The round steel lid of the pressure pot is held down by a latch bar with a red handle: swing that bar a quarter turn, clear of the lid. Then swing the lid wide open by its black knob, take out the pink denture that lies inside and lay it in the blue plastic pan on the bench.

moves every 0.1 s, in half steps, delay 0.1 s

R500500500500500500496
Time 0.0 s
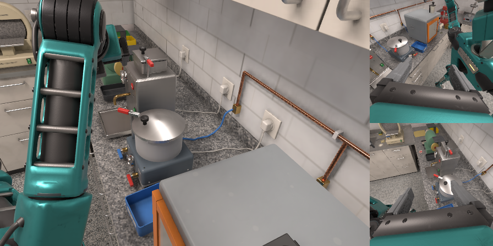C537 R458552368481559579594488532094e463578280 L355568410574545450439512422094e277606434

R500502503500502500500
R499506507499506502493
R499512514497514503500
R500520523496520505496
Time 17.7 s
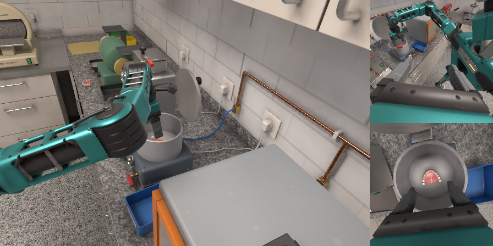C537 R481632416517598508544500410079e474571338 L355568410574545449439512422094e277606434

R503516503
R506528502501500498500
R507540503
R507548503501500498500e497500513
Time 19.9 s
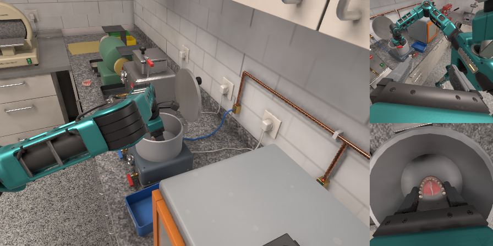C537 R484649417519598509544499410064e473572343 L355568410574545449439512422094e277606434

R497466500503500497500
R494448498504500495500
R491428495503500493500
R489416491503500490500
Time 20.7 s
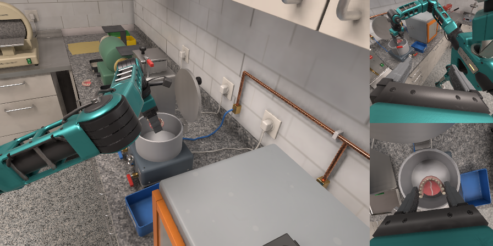C537 R482624413529595515544500410064e472564332 L355568410574545449439512422094e277606434

R506484417502498494500
R509496407501498496500
R511506404501496496500
R510512408
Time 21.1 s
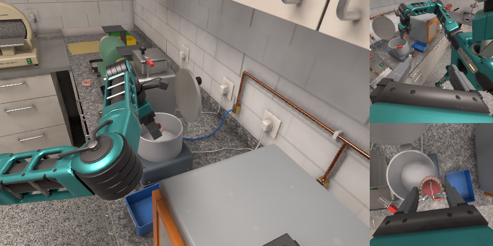C537 R483619393534592519546501411064e476582308 L355568410574545449439512422094e277606434

R507528418497498500500
R504548428496498502500e486650473
R503568443493498505500e475610467
R502584450492498507500e467574455
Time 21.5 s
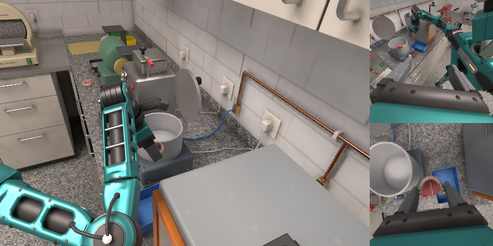C537 R484624378533592520548501412064e476608302 L355568410574545449439512422094e277606434

R501590454492500509500e464548445
R501590457494500511500e464528443
R501582464495498509500
R500566472495498506500
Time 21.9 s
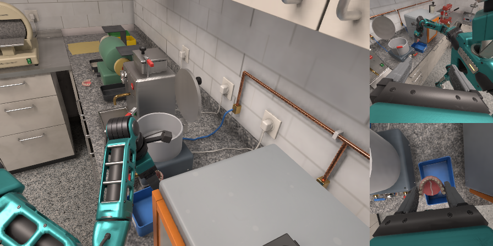C537 R485644368526595515549500413064e468620291 L355568410574545449439512422094e277606434

R501546480496500505500
R500528487
R499514494499500502500
hold
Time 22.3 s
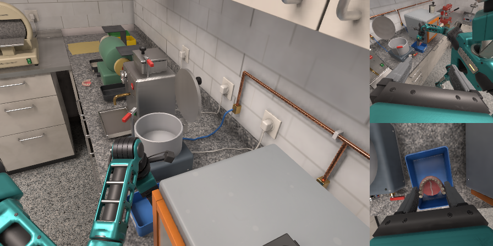C537 R485655363523596513549500413064e463625286 L355568410574545449439512422094e277606434

R500500500
hold
R500500500
R502508501
R503518503499500502500
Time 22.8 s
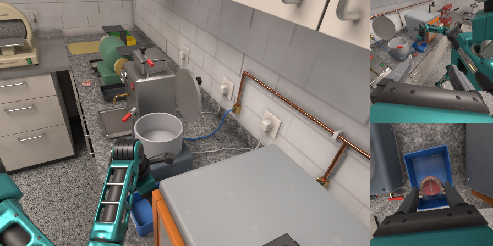C537 R485655363523597513550500413064e463625286 L355568410574545449439512422094e277606434

R506534502499500504500
R507546503499500504500
R507552503497500503500
R506552505497500503500
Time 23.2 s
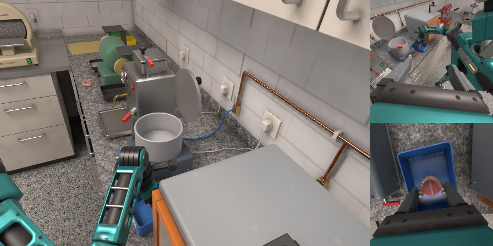C537 R486664363520597511549500413064e462626286 L355568410574545449439512422094e277606434

R505540504e501496498
R502528501
R500516500499500502500
R500508500
